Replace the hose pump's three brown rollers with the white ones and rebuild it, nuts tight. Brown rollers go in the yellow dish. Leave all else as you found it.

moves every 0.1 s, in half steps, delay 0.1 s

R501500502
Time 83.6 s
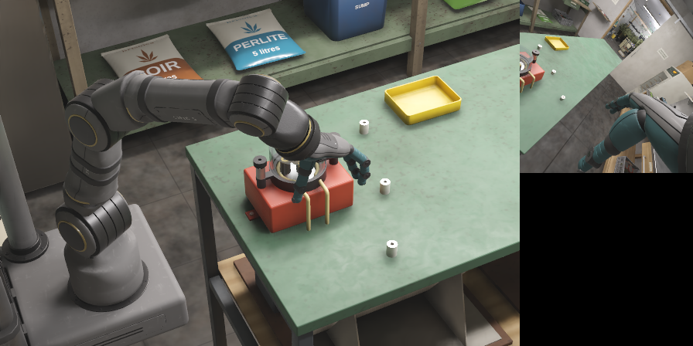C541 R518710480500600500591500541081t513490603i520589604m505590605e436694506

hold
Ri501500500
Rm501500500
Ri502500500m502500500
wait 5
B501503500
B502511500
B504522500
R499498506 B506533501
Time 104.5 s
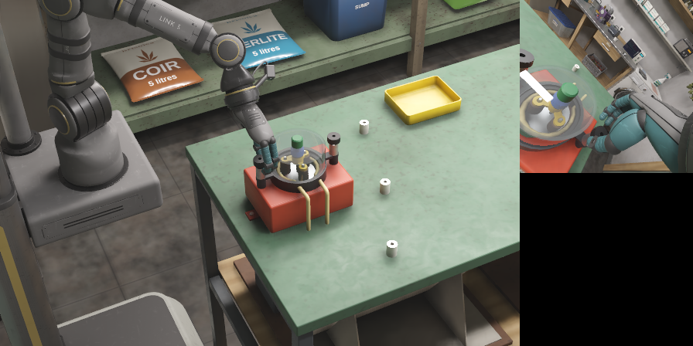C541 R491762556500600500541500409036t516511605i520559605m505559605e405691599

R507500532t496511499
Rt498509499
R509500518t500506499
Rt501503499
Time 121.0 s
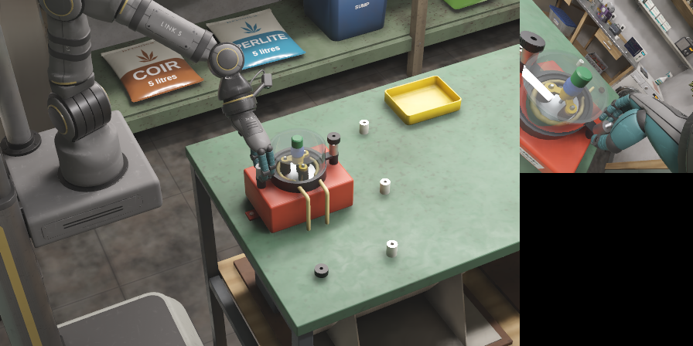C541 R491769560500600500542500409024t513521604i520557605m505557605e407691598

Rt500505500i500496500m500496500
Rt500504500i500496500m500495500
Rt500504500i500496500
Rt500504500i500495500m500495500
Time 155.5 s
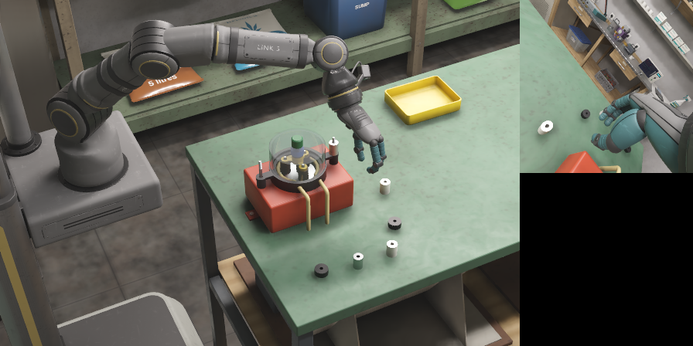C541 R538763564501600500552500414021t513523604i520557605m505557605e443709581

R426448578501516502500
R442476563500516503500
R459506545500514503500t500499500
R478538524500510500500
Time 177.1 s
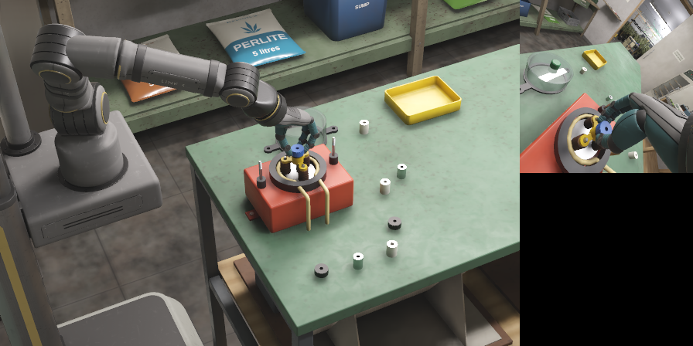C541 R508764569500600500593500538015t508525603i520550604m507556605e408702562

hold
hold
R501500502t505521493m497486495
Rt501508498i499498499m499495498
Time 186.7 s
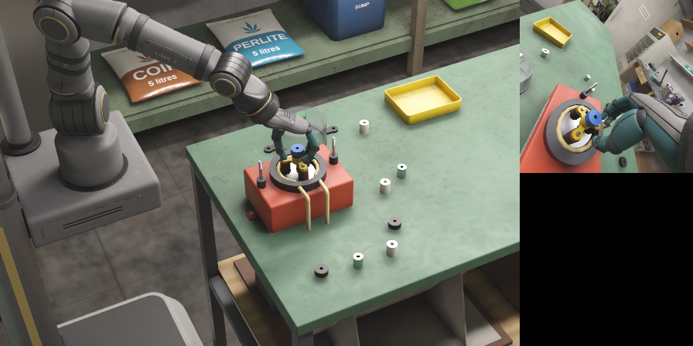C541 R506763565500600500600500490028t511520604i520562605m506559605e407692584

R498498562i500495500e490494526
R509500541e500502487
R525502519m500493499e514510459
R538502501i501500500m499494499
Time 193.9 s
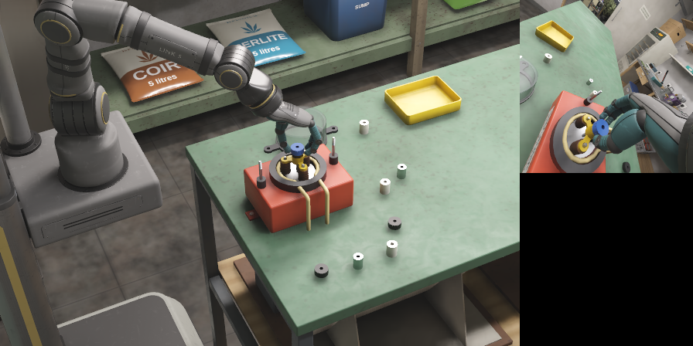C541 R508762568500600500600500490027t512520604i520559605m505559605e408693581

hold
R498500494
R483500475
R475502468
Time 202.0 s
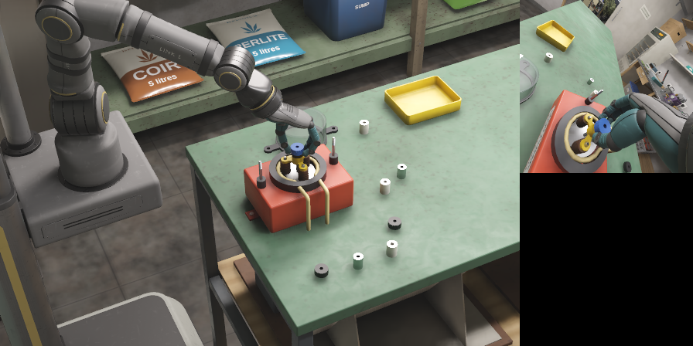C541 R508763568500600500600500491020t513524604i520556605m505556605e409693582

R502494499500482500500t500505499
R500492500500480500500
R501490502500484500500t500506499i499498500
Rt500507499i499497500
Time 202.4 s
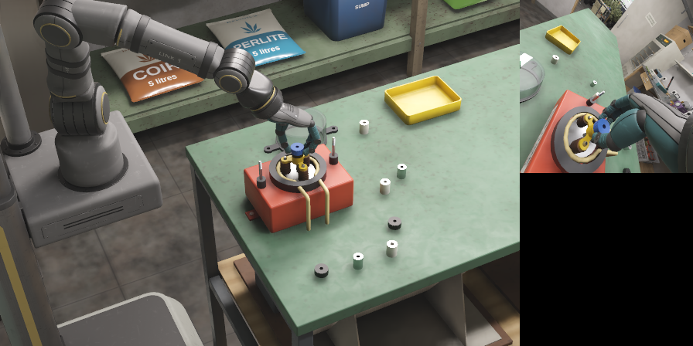C541 R508762568500600500600500501020t513524605i520556605m505556605e408694578

Rt500507498m500497499
Rm500496499
hold
hold
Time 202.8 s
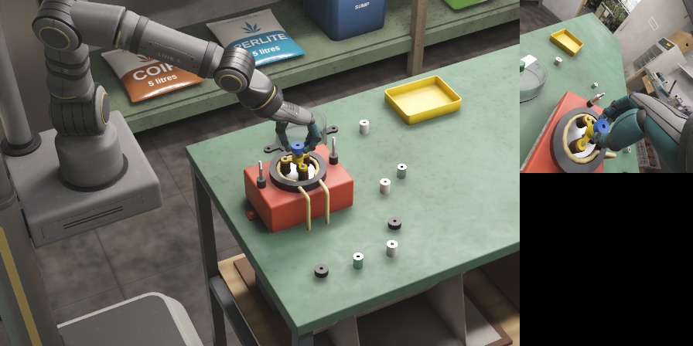C541 R508762568500600500600500502019t513524604i520556605m505556605e408694578

R500484500
R500468497
R498466481500504500500
R495476458500506500500
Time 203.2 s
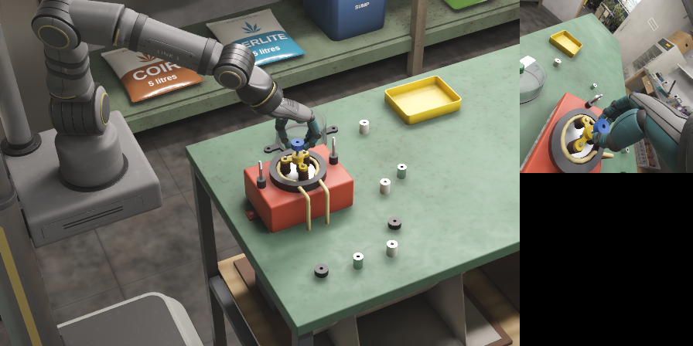C541 R508758567500600500600500502019t513524604i520556605m505556605e407694579

R492502431500508500500
R489528407500508500500
R488552393500508500500
R488570390500506500500
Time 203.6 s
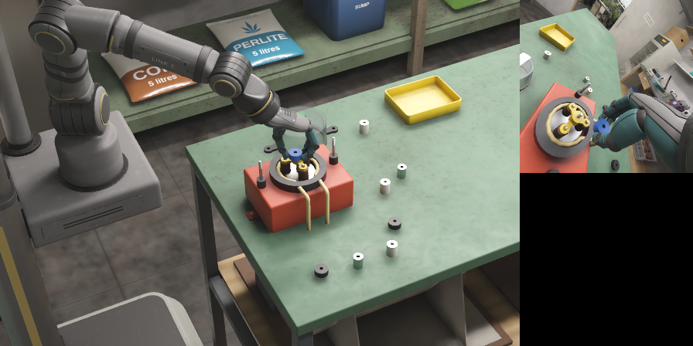C541 R506761554500600500600500497019t513524604i520556605m505556605e407696573

R486584394500506500500
R488594400498506501500
R489602410498506501500
R490608425498506501500
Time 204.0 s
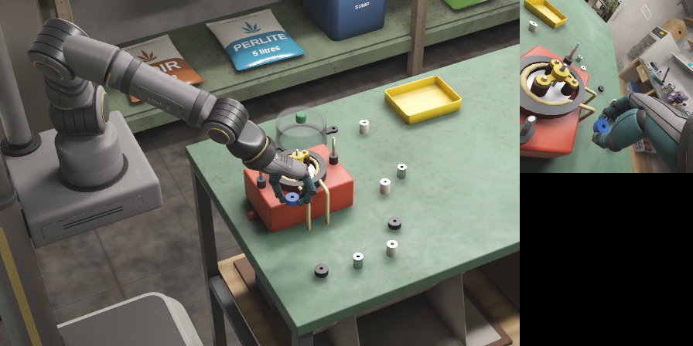C541 R504775538500600500600500494019t513524604i520556605m505556605e409702561

R493602445500506500500
R495590464499506498500
R498568481
R499548493
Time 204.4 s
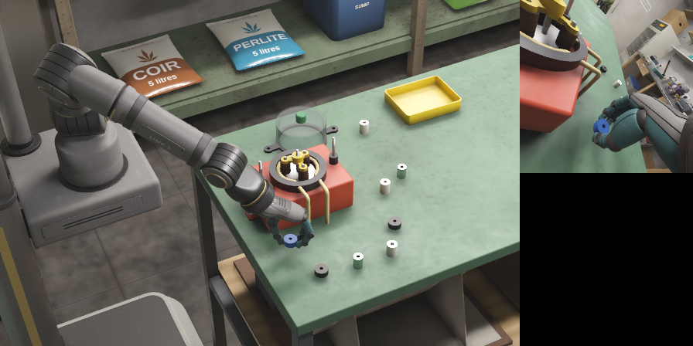C541 R503790530500600500600500491019t513524604i520556605m505556605e411708554

R502528499
hold
Rt499507499
hold
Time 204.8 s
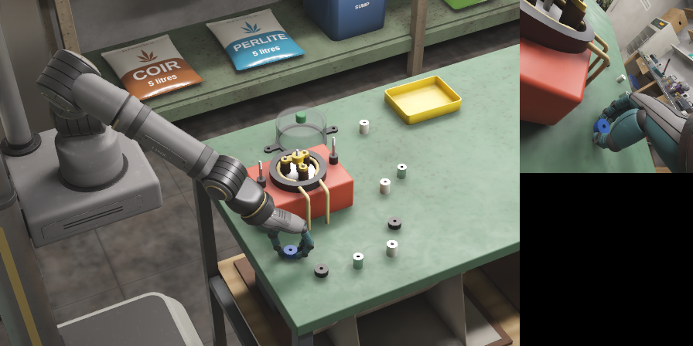C541 R503793530501600500600499491019t513524604i520555605m505555605e412710553

hold
Rt500503499i500499500m500498500
Rt501500500i500501500m500499500
Rt500499500m500501500
Rt500498500i500502500m500502500
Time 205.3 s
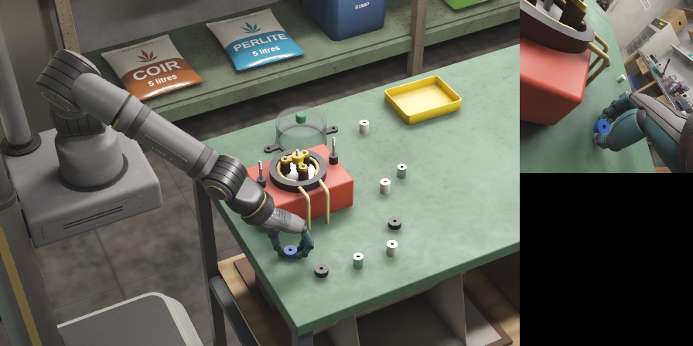C541 R503793530501600500600499491021t512523605i520556605m505556605e412710553

Rt500498500i500502500m500503500
Rt500497500i500503500m500503500
Rt500495500i500503500m500503500
Rt500495500
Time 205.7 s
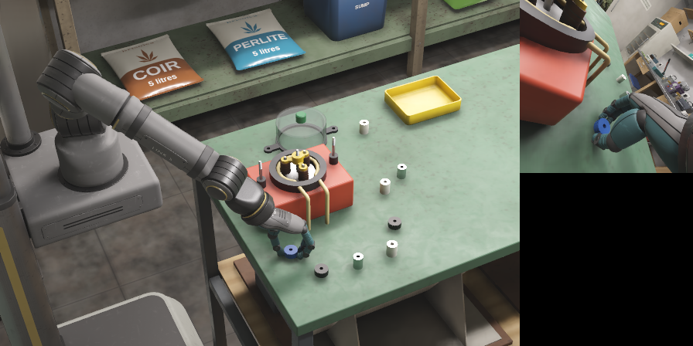C541 R503793530500600500600500491026t512521604i520559605m506560605e412710553

Rt500495500
hold
R501490502e494500499
R501472502e491494505
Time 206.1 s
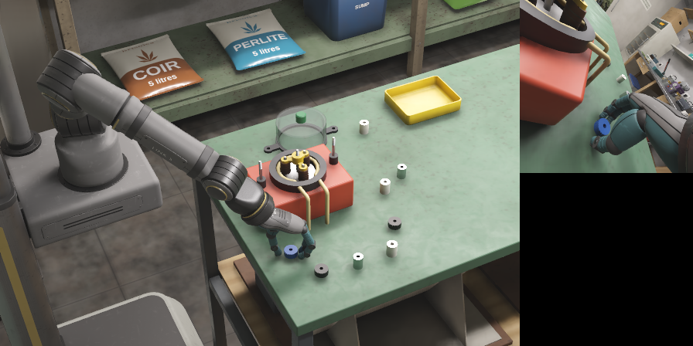C541 R503793530500600500600500491031t512517604i520560605m506560605e412710553

R501456502500504500500t501501500i500499500m500499500e490484513
R501448502500510500500t501506499i500497499m500497499e491476525
R502440509500518500500t500501500i500499500m500499500
R502432519500530500500t500504500i500498500m500498500
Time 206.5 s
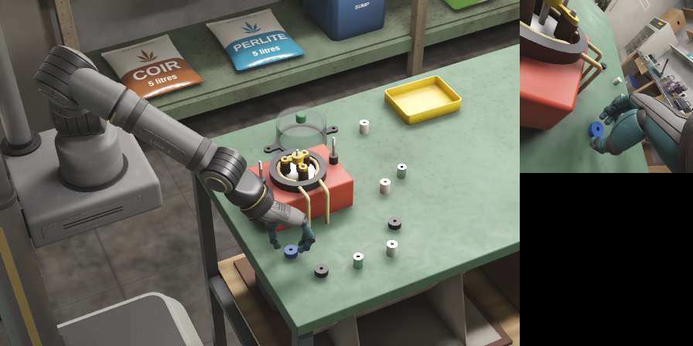C541 R503786530500600500599500486027t513520604i520559605m505559605e411706556

R506424534500538500500t500500501i500499500m500499500
R508422549500544500500t500502500
R511422563500548500500t500505499i500498499m500497499
R512424574500550500500t500501500i500500501m500500501
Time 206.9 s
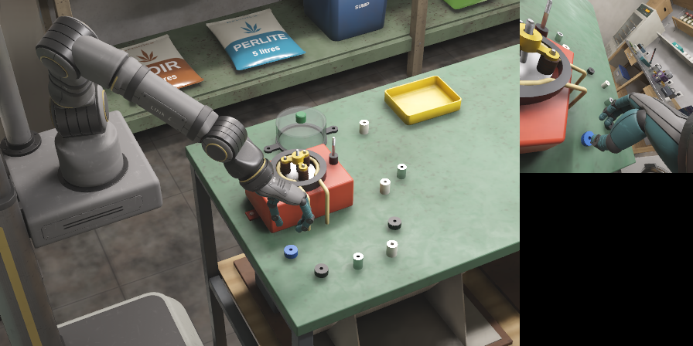C541 R504775535500600500595500468025t513521604i520558605m505558605e412697572

R512430584500550500500t500499500
R513436589500548500500m500502501
R511446590500548500500
R513456589500550500500i500500499
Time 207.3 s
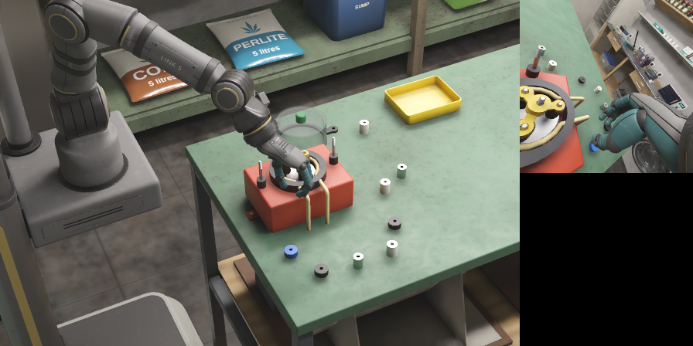C541 R506763550500600500581500441025t513521604i520558606m506558606e412693587

R512466584500550500500
R512478577500550500500
R510490565500550500500
R508504552500550500500
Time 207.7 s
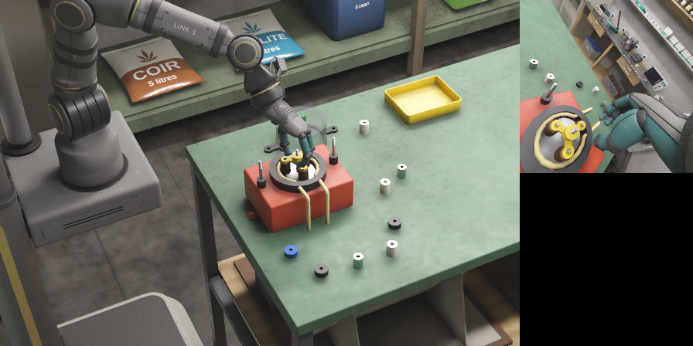C541 R507759562500600500564500424025t513521604i520558605m505559606e414693590

R507516535500544500500
R504526522500534500500
R503534510500522500500
R501540504500512500500
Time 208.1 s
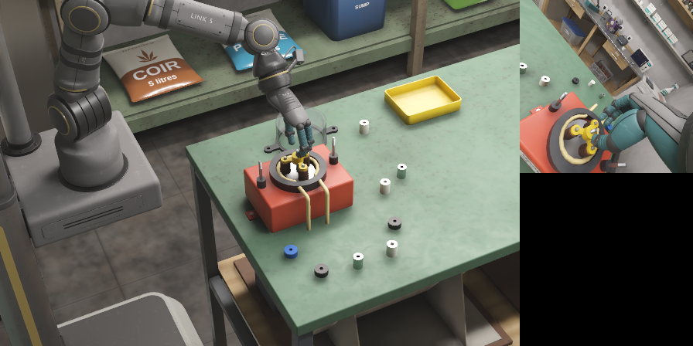C541 R508762568500600500545500411025t513521604i520558605m505559606e419694589

R501538502
hold
hold
hold
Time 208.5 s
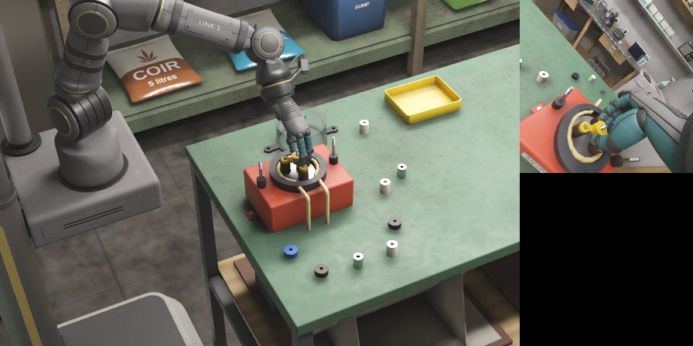C541 R508767568500600500542500409025t513521604i520558605m505558605e421695588

R500504500t500504500i500496500m500495500
hold
Rt500504500m500495500
Rt500499500i500496500m500495500
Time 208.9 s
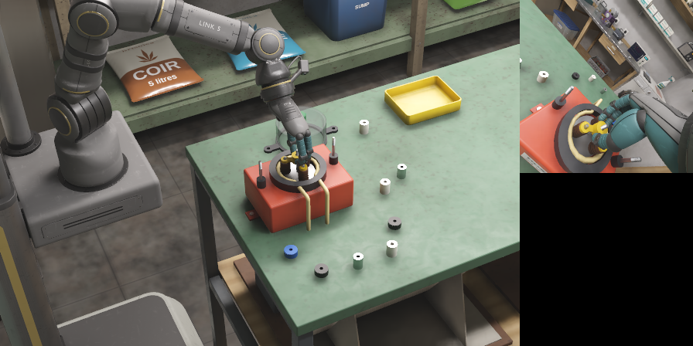C541 R508767568500600500542500409018t513523604i520554605m505553605e421695588

Ri500496500m500495500
Ri500496500m500501500
Rm500501500
Rt500505499i500499499m500498499
Rt500506499m500496499
hold
Ri499498500
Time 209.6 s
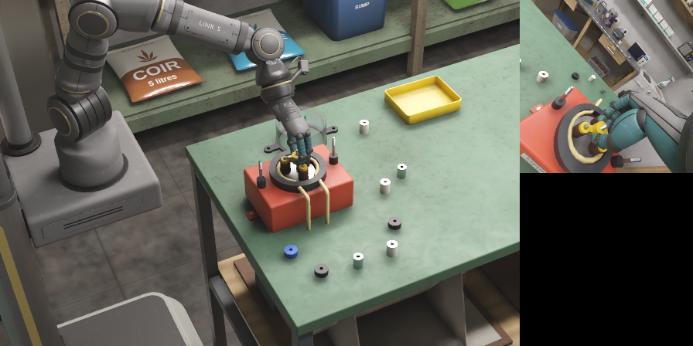C541 R508767568500600500542500409016t513523604i520552605m506552605e421695588

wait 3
R500494500
R500484500
R500474500
R501470502
R501478502
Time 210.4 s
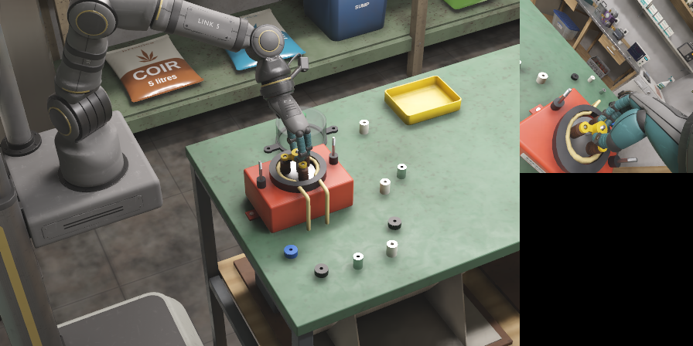C541 R508764568500600500542500409016t513523604i520552605m506552605e420694588

hold
hold
hold
hold
R500480500
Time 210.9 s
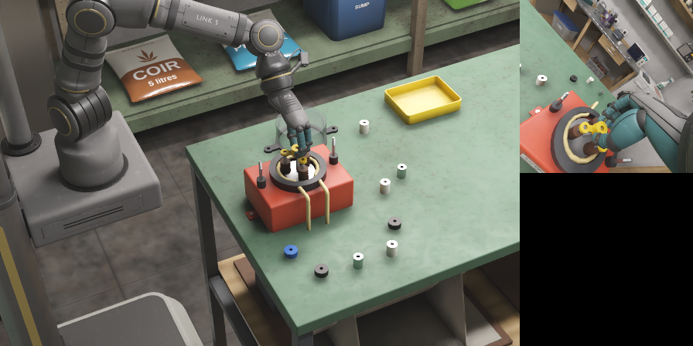C541 R508762568500600500542500409016t513523604i520552605m506552605e419694589

R501462502500498500500
R509446508500492500500
R522444518500482500500e499500496
R552454541500472500500
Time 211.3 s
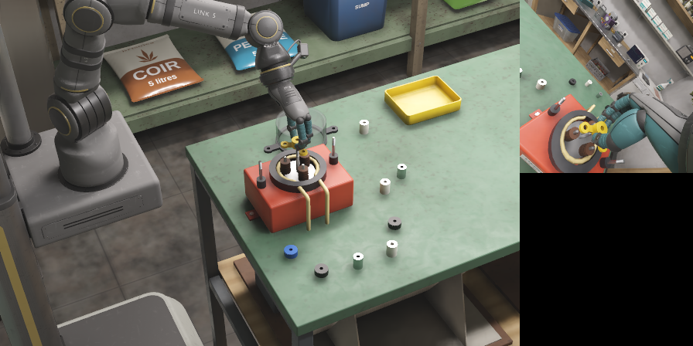C541 R510756569500600500545500411016t513523604i520552605m506552605e418694589

R582470563500466500500
R603496580500466500500
R610518587500468500500
R609544588500470500500
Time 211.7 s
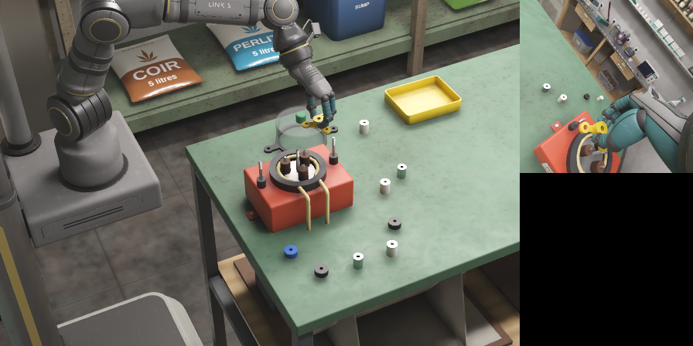C541 R526754582499600500562501422016t513523604i520552605m506552605e429699585

R603564584500472500500
R593586577500472497500
R583602567500474497500e581566506
R567620554500476497500e568564503
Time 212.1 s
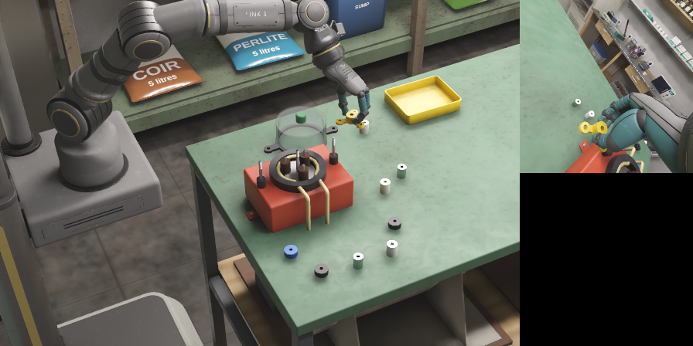C541 R539765593499600500572500431016t513523604i520552605m506552605e444709586

R553630542499478498500e557562501
R535626529500480500500
R521612517502484499500
R509586508502488499500
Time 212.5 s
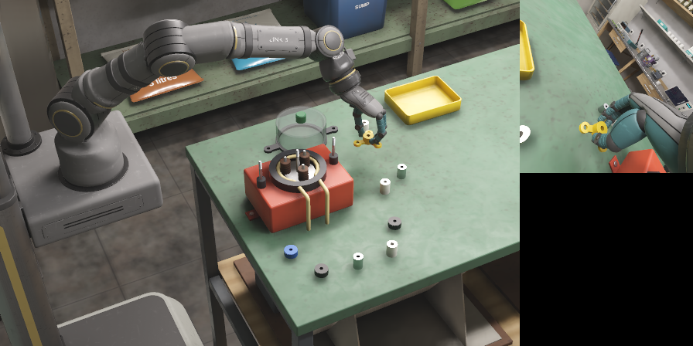C541 R546786598499600500580500440016t513523604i520552605m506552605e452718586

R502562503
R501536502
hold
hold
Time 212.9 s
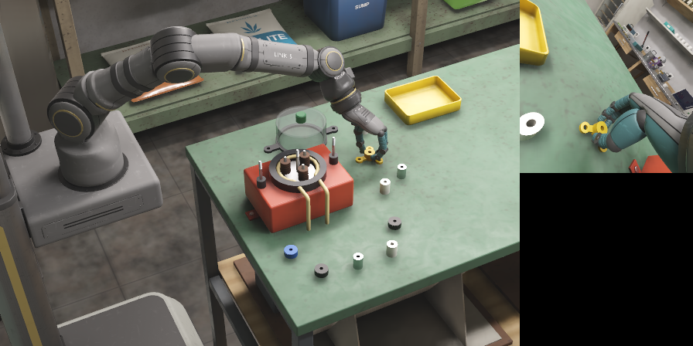C541 R547792599500600500581500442016t513523604i520552605m506552605e454720586

hold
Rt500503499
Rt500501500i500499500m500499500
Rt500499500i500501500m500501500
Rt500499500i500502500m500502500
Rt500498500i500503500m500503500
